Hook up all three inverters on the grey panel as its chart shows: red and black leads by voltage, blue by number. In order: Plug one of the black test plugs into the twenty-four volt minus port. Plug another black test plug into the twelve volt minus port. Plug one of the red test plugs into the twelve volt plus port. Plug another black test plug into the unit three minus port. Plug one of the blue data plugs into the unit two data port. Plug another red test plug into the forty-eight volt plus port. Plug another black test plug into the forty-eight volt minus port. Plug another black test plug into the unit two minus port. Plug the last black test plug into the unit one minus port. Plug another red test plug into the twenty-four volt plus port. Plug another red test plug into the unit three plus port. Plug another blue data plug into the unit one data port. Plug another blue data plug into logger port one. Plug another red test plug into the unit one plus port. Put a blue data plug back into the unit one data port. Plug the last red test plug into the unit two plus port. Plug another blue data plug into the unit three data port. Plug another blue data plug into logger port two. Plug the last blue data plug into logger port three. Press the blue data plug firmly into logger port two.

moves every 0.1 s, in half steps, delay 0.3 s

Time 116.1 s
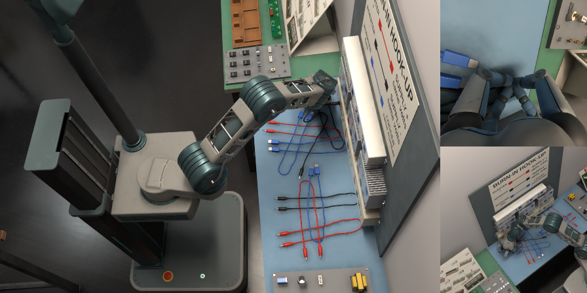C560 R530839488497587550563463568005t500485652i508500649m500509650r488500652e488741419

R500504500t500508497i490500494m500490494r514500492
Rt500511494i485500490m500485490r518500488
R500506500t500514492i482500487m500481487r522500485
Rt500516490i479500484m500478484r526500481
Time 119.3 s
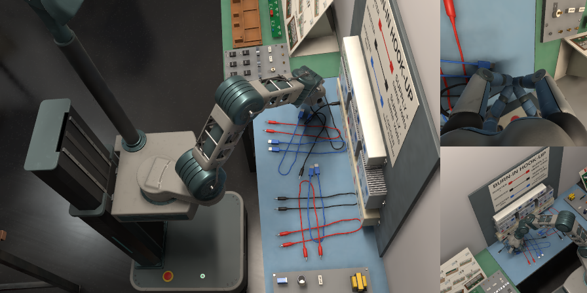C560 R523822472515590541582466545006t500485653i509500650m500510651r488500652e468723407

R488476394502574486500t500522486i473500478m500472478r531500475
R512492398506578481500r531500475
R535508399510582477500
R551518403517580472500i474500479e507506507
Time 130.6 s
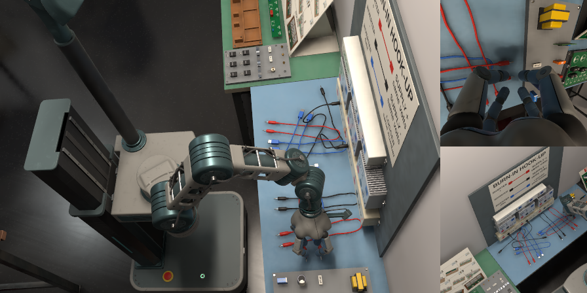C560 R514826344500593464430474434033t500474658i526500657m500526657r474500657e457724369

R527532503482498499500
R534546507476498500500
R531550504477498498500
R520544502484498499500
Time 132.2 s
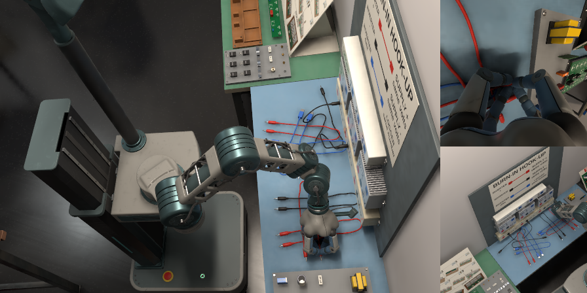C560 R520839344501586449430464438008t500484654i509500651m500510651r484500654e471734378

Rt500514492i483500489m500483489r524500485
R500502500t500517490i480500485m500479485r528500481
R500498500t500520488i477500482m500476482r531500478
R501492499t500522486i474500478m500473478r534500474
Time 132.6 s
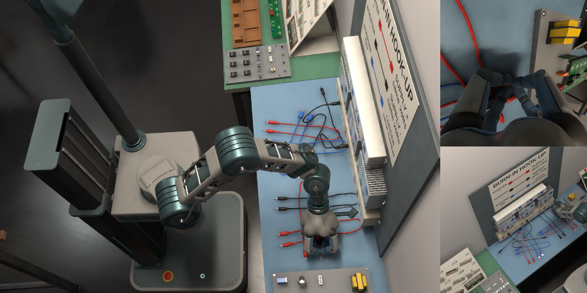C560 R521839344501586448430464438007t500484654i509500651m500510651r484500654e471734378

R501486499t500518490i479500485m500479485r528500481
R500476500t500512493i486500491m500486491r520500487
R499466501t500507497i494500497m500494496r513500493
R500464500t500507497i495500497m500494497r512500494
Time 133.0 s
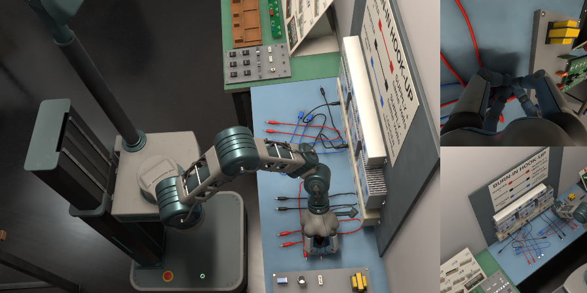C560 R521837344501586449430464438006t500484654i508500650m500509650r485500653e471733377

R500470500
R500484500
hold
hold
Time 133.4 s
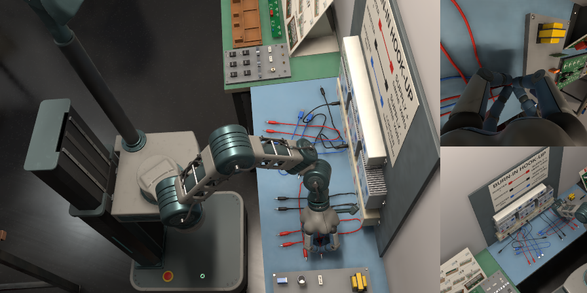C560 R521830344501586449430464438008t500483654i509500651m500511651r484500654e468730377

R500500500
hold
hold
R498494517501494499500
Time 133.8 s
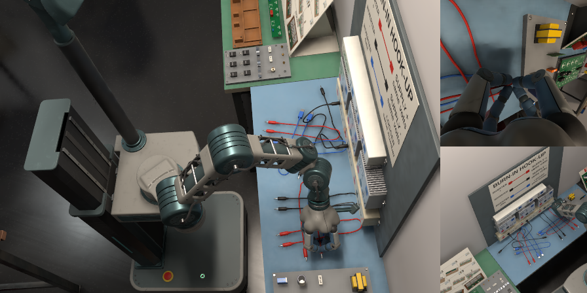C560 R520830344501586449430464438008t500483654i510500651m500510652r484500654e467730377

R495486536504486498500
R492476566507474498500
R489468590510462498500t500509495i491500494m500491494r515499491
R485462608510454498500r515499491
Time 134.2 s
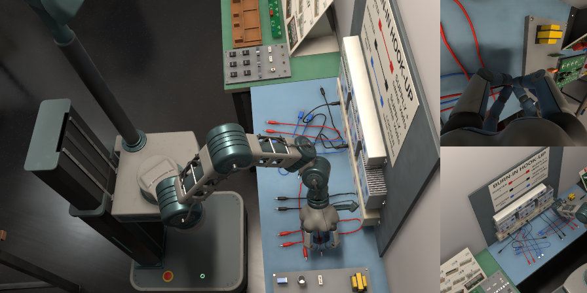C560 R520829346503586449432464436008t500483654i510500651m500510652r484500654e467729377

R483460617508452497500t500512493i487500491m500486491r520499487
R483460623507450495500t500515492i483500489m500483489r524499485
R484460624503450494500t500517489i480500485m500479485r527499481
R490466621501448493500t500520488i477500482m500476482r530499478
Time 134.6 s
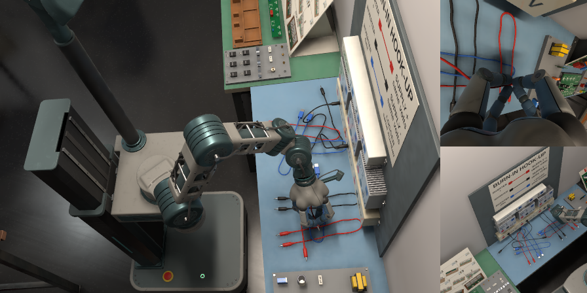C560 R518821369520589459456471415007t500484654i509500651m500510651r484500654e452720381

R501474620498446490500t500522486i474500479m500473478r533499474
R517488618495442487500t500522486r533500474e490502526
R531502617491438483500t500521487i473500479m500472478r532500475e502512537
R538512616486438479500
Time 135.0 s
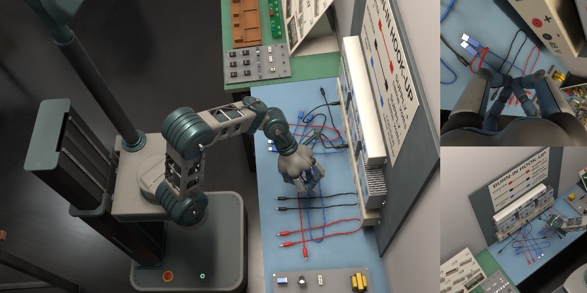C560 R517814394539587471489473404004t500486653i508500650m500509651r487500652e443716384

R542516614485438475500
R547516603483444477500
R549516583483452477500
R552514553486466482500
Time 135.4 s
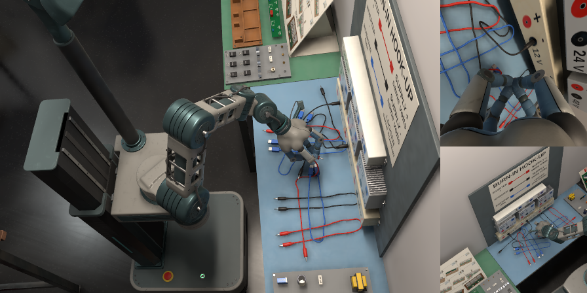C560 R524815419560578485526463411003t500486653i508500650m500509651r487500653e446719394

R549514529491476486500
R540508509495486490500
R528506499497492494500
R515504498t500519488i476500481m500475480r530500477
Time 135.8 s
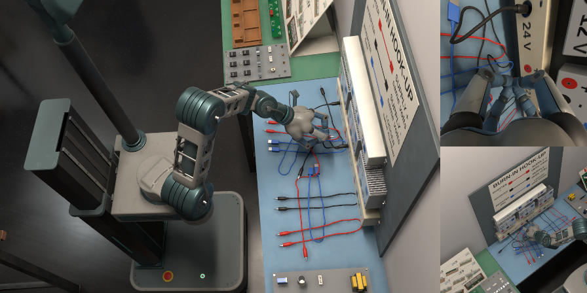C560 R534818432572570494542451424004t500486653i508500650m500509651r487500653e450723402

Rt500514492i482500488m500481487r524500484
Rt500509495i489500493m500488493r516500490
Rt500506497i494500496m500493496r512500493
hold
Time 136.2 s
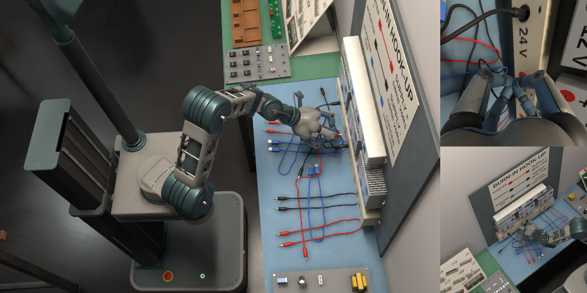C560 R539819433574567497544448427004t500486653i508500651m500509651r487500653e454725404

hold
R504500498500498503500
R508500497500498508500
R511500497500498508500
R510498498500498506500
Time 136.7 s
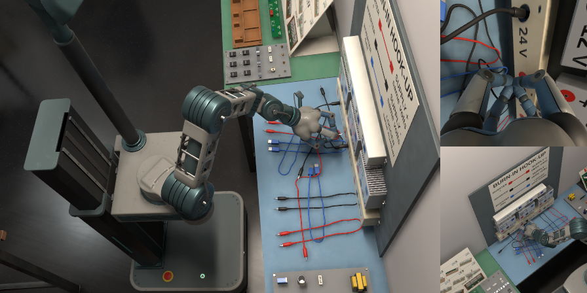C560 R539819433574567497545448427005t500486653i509500651m500510652r487500653e454725404

R508498500
R508498500
R506500500499500507500
R506496500501500514500
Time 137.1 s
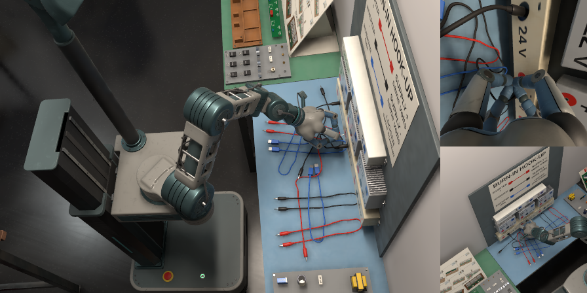C560 R541819432571571498548450428006t500486654i509500651m500510652r487500653e455725402

R506494500501500517500t500508496i490500495m500489494r514500492
R506492500499500516500
R506490503500500508500t500512494i486500491m500485491r518500489
R504488501502500504500t500514492i482500487m500481487r522500485
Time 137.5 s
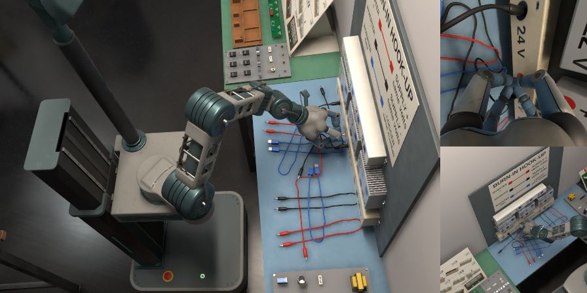C560 R542818432566575498551453428006t500485654i509500651m500510652r487500653e457724400

R504490498t500517489i479500483m500478483r526500481
R504496498t500520487i475500481m500474480r529500478
R506500500t500522484i473500477m500471476r532500473
Rt500522485r532500474
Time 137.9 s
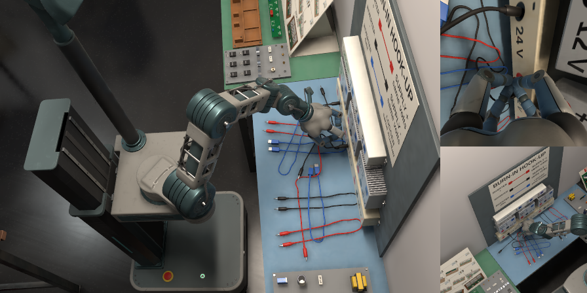C560 R542817432561579498554457428005t500485654i508500651m500510652r487500653e457723399

R506500503i473500478
Rm500472477
R507498501
R507496501
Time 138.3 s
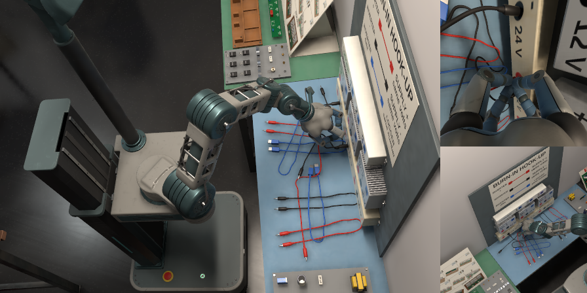C560 R542817432561580498554457428005t500485654i508500650m500509651r488500653e457723399

R510496501
hold
hold
R504498501
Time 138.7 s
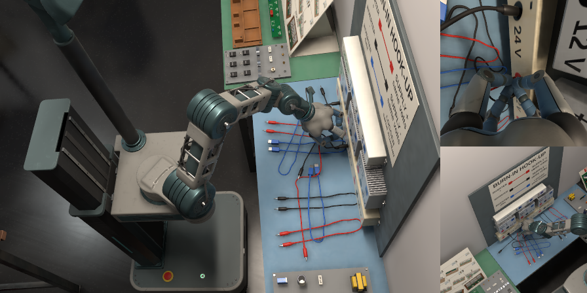C560 R543817432561580498554457428005t500485654i508500650m500509651r488500653e458724399

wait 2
R506498500
R507500501
R509498502
R509496502i474500478r531500475
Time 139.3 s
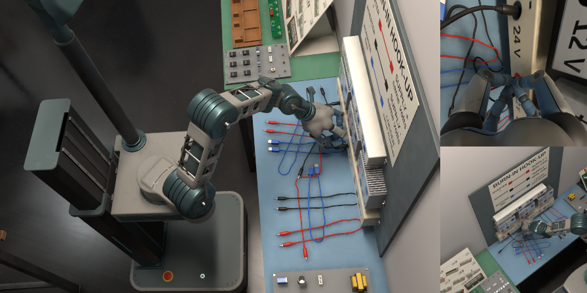C560 R543817432560580498554457428005t500485654i508500650m500509651r488500653e458724399

Rt500516490i482500487m500480486r523500484
Rt500503499i501500500m500498499r505500498
R506498503t500493503i514500506m500512505r491500504
R501500501501500493500t500491504i515500507m500514506r488500505
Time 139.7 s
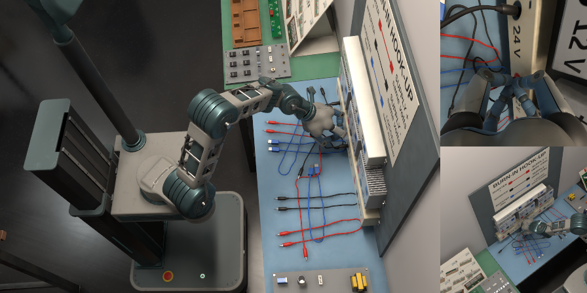C560 R543817432560580498555457428005t500485654i508500650m500509651r488500653e458724399

R489508501500498476500t500490504r487500505
R477514498499498453500i509500504r492500503
R470522497500498432500t500499500i506500502r498500500
R466524499499496421500i502500500
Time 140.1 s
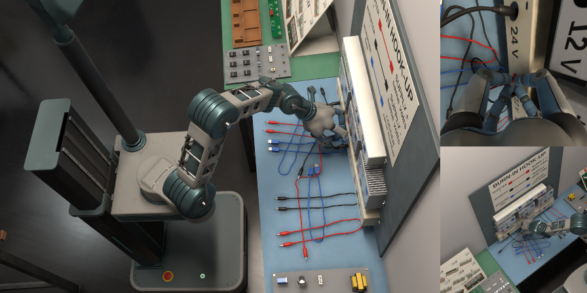C560 R544817432563577499553455428021t500478657i517500655m500518655r480500656e457724400

R469522504499492424500
R475518507498492434500t500501500
R485512505500496459500
R493506502501498482500t500505500i495500500m500495500r504500501
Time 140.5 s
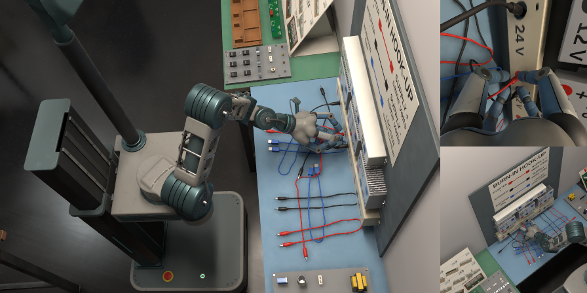C560 R539820432591541500528436429029t500476658i524500658m500524658r476500657e453740419

R501500499t500506500
R504500498t500506500m500495500
Rt500506500i495500500m500494500r505500500
R503500500t500506500i495500500m500495500r506500500
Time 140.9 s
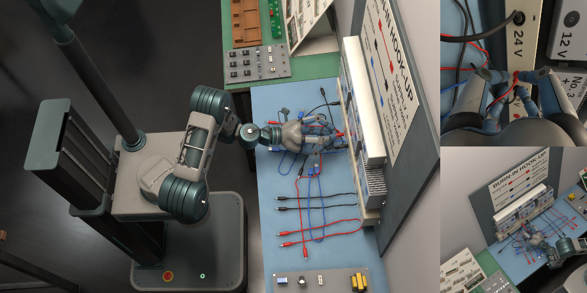C560 R536821433598517503514430430024t500478658i522500657m500522658r478500657e451754426

Rt500506500i495500500m500494500r506500500
R503498500t500506500i495500500m500494500r506500500
Rt500506500i495500500m500494500r506500500
Rt500506500i495500500m500494500r506500500
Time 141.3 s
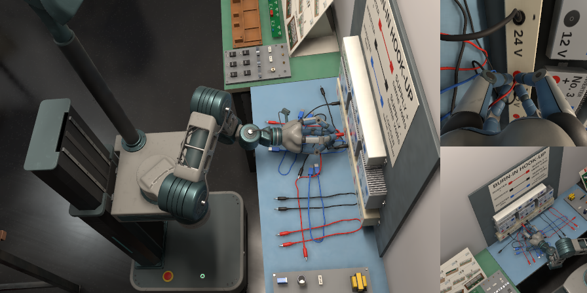C560 R537821432599517503514430430010t500486658i516500657m500516658r484500658e451754426

R503498500t500502499i494500500m500499499r507500499
Ri493500499r508500498
R511500499i492500498r504500498
R517500499t500509496i490500494m500489495r511500494
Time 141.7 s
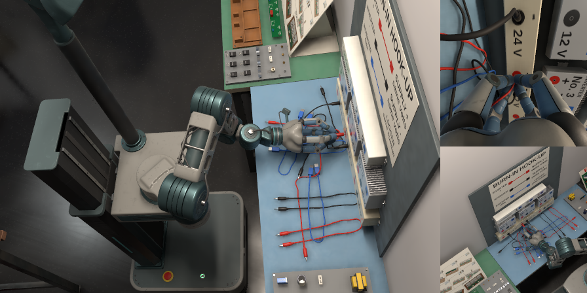C560 R537821433599517503514430430003t500490659i513500658m500512659r488500659e451754426

R520500499t500520488i473500481m500472482r528500480
R524502497t500529479i460500466m500459467r542500464
R524502497t500532476i457500461m500455461r546500459
R518502498
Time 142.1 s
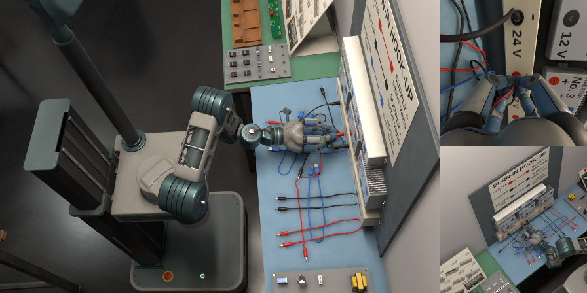C560 R538821433599517503514430430001t500491658i509500658m500511658r490500659e452754426

hold
hold
R510500498
R501500499t500530477i459500463m500457462r544500460
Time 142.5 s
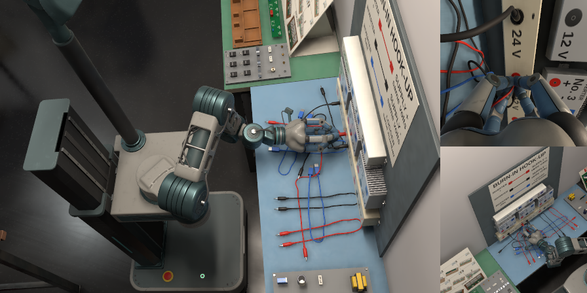C560 R539821433599517503514430430000t500492657i508500657m500510657r490500658e453754426

R499500499t500521485i470500475m500467475r534500473
R497500497t500501495i494500492m500491492r509500491
R494500497t500487500i512500500m500510500r489500499
R490498499500500503500t500493501i507500501m500505500r494500500
R480488501499500516500t500482502i518500502m500517501r483500501
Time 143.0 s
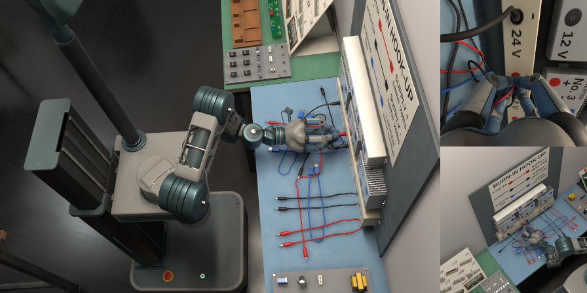C560 R539821433599517503514430430000t500492657i508500657m500511657r490500658e453754426

R477480498498502528500t500489501i513500502m500512501r484500501
R477480498501502525500t500492500i509500500m500509500r486500500
R474482498506502517500t500499500r496500500
R470482497513508515500r502500500
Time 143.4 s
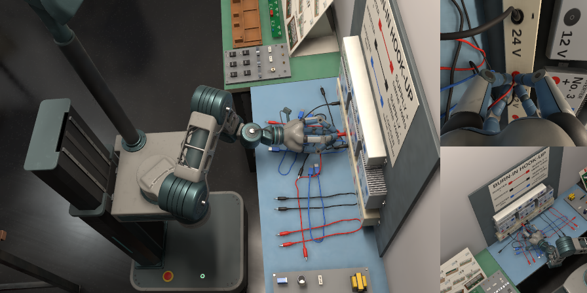C560 R537819433597523503518431430024t500478657i521500657m500521657r480500657e450744422

R461478492522514520500
R453480487531522528500
R450484481540530536500
R451496477544542543500
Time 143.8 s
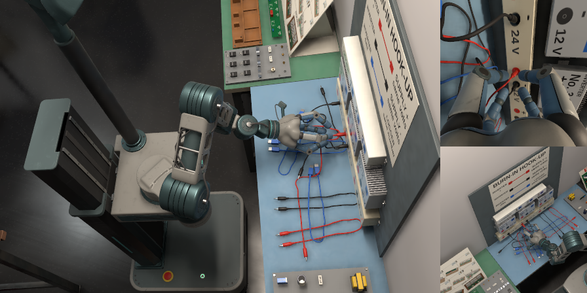C560 R531816432593536501525439424033t500474657i526500657m500526657r472500657e445733415

R455506472548550549500
R458512472545558549500
R459512471542566546500
R465516473535570545500
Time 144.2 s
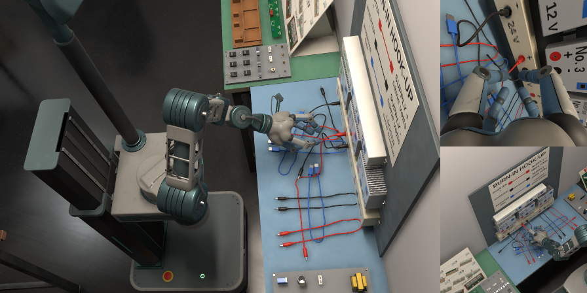C560 R520814428580560494516470406033t500474657i526500657m500526657r474500657e440721399

R473518473529574543500
R480520474522578541500
R485522475515580540500
R490522478507582536500
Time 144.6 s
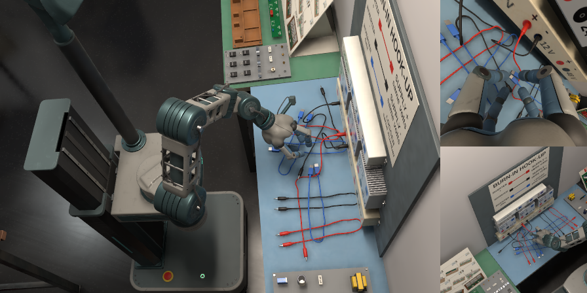C560 R511818421551585484475497403033t500474657i526500657m500526657r474500657e442719392

R493522480500582533500
R495520485494572527500
R497518486490558523500
R497512489491542516500
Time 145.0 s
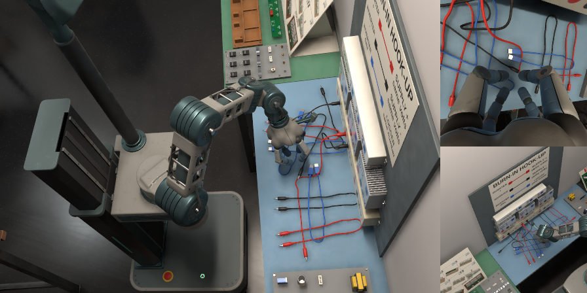C560 R506823416514595474428492432033t500474657i526500657m500527657r474500657e453724396

R497508494493528510500e515556508
R496504496496514504500e506534505
hold
hold
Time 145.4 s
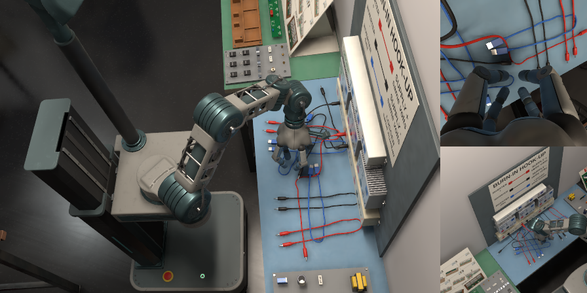C560 R505826414490594468410477462033t500474657i526500657m500527657r474500657e460730399

hold
hold
hold
R513516498492500503500
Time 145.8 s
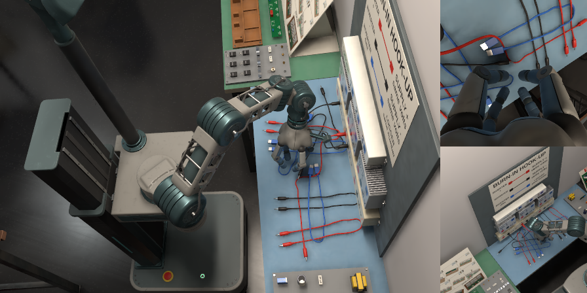C560 R504826413486593467409475468033t500474657i526500657m500527657r474500657e461735400

R524532495482500508500
R531548496476500511500
R527550495478500510500
R515542495
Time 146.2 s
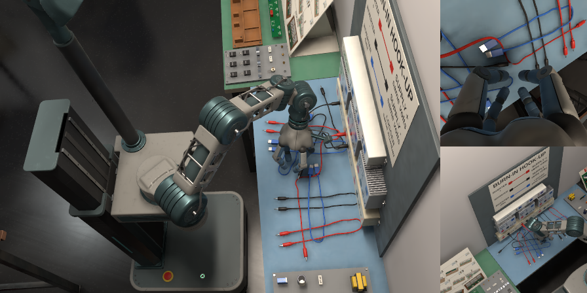C560 R507829413483591462409471470033t500474657i526500657m500527657r474500657e466737405

R507532498496498502500
R500518497
Ri497500501m500497501r502500501
Rt500502499i493500497m500493497r505500498
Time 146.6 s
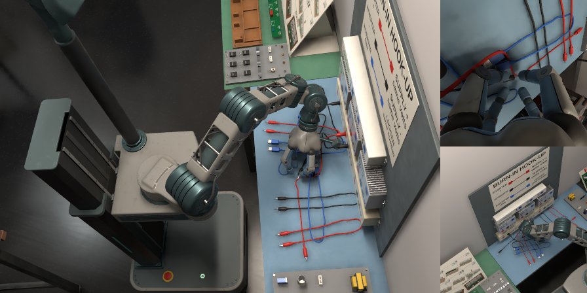C560 R510837412479586453411464473032t500475657i526500657m500527657r475500657e474744413

hold
R500508497t500502500i494500497m500494497r504500498
R503506497t500501500i496500498r503500499
R504504496t500500501i498500500r501500500
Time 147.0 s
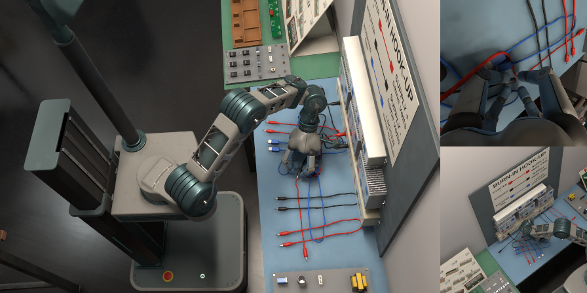C560 R511838412480586453411464472023t500479655i521500655m500521655r480500655e474745413

R504504496r501500500
R503506494
hold
R501506496r501500500
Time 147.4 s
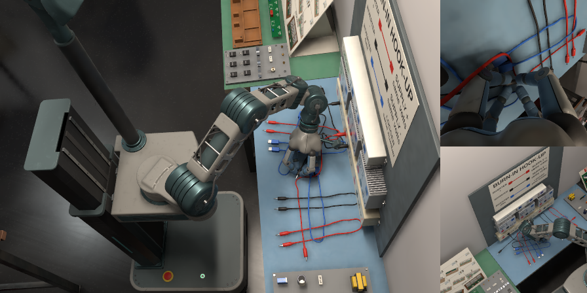C560 R511838412480586453411464472017t500482654i518500654m500518654r482500654e475745414

Ri499500500
R501504496
R501500496
R501496496
R500490497t500499501
R500476500r502500500
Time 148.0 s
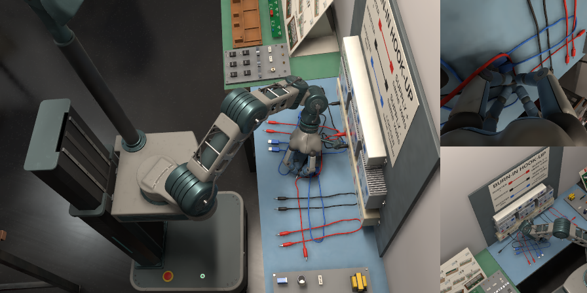C560 R511838412480586453411464472017t500482654i518500655m500518654r482500654e475745414

R500466500t500502500i498500500m500498500r503500500
R500464500t500503499i497500499m500496499r504500499
R500472500t500501502i501500503m500502503r499500503
R499484501i501500503m500502503r498500503
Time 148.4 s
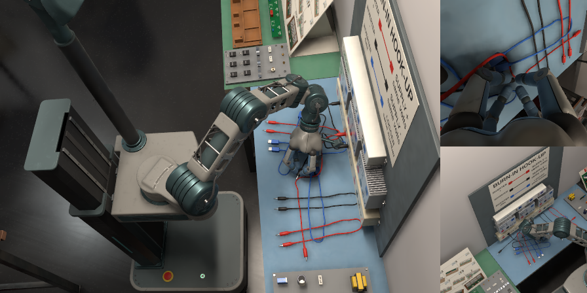C560 R511834411480586453411464472018t500481655i517500655m500518654r484500654e474742413

Rt500500502i501500503m500502503r499500503
Rt500503501i497500501m500499502r502500501
R500500500t500505500i496500500m500497501r504500500
Rt500505500i495500500m500496500r505500500
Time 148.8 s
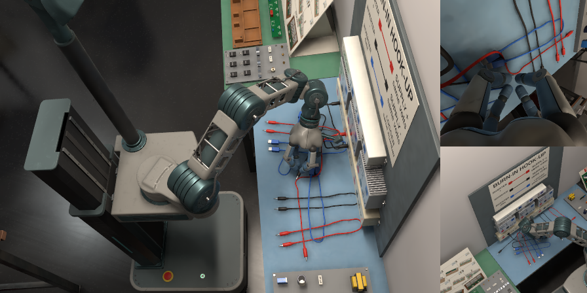C560 R511830411479586453411464472018t500482657i517500657m500519657r483500657e474740414

Rt500505500i495500500m500495500r505500500
Rt500505500i495500500m500495500r504500500
Rt500505500i495500500m500495500r505500500
Rt500502500i499500500m500499500r501500500
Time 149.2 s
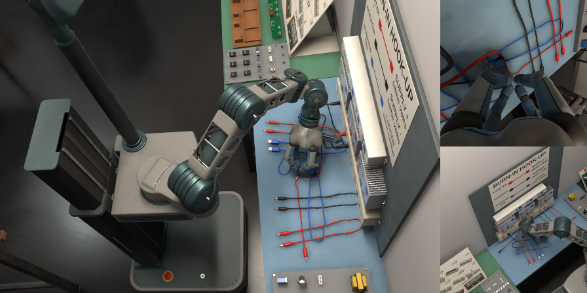C560 R511830411479586453411464472009t500487658i513500658m500515657r488500657e474740414

R500496500t500486499i514500499m500512499r486500499
R500490500t500488499i511500499m500509499r489500499
R500486500t500490499i510500499m500508500r490500499
R500486500t500495500i506500500m500506500r494500500
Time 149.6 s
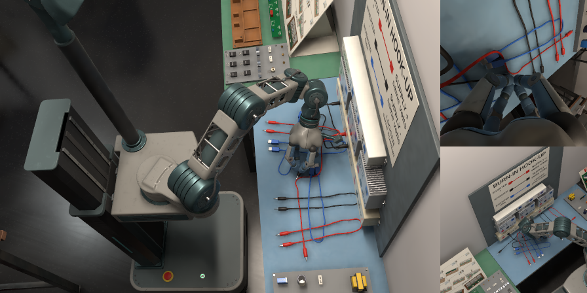C560 R511830411479586453411464472006t500488659i512500659m500514658r488500659e474740414

R494488500504500498500i504500500r496500500
R485492502510500495500
R478494504514500494500e461498454
R475496507517500494500
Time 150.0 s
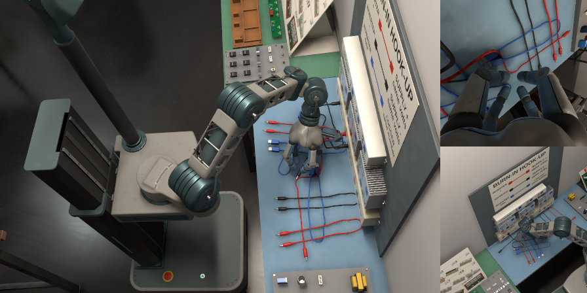C560 R511827412480587454411464472030t500475658i524500658m500525658r476500658e473738413

R475496507515500495500e453506454
R476496505514502494500e457506461
R483498504510502495500e466506472
hold
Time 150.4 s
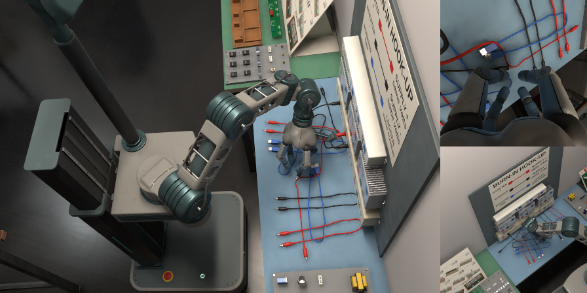C560 R506826413484591463409472468032t500475658i526500658m500526657r474500658e464738404

R500500500503500500500
hold
hold
hold
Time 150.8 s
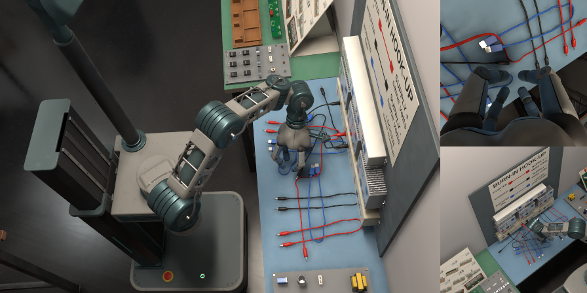C560 R504826414486593467409475468032t500475658i526500658m500526657r474500658e459738400

R514516497492506506500
R527532492482512511500e562540551
R534548490478514512500
R528550490478512510500e565554562
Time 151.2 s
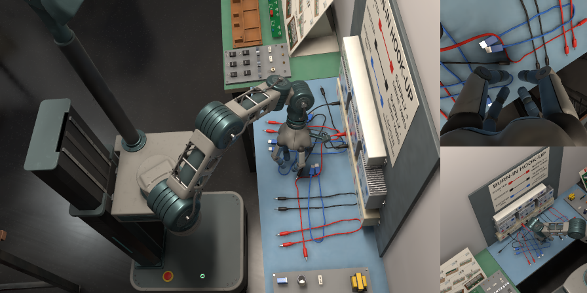C560 R504826413486593467409475468032t500475658i526500658m500526657r474500658e459738400

R517544494486508506500e546548542
R507536498
R500518497
Rt500499501i499500500
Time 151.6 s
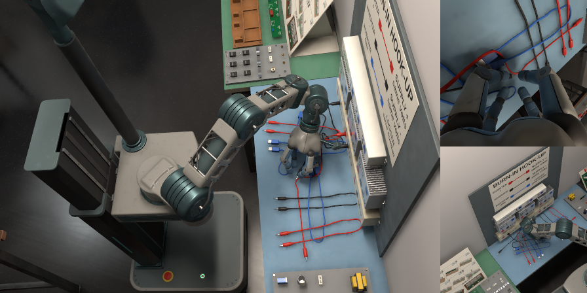C560 R510836411474586456409463482032t500475658i526500658m500526657r474500658e475750413

Rt500505498i489500496m500490496r508500497
Rt500511495i479500490m500480491r517500492
Rt500514493i474500486m500474487r523500488
Rt500515492i476500485m500476486r524500486
